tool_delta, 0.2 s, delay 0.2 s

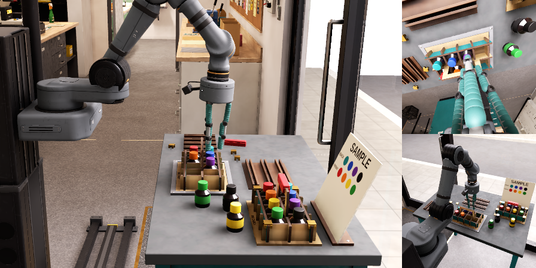R 43 497 1482, -6 100 0, 51 3 -86, 33. Base. Camera 620, 1 30 95, 100 -2 0

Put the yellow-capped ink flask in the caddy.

R467585490500501535503 B500500500
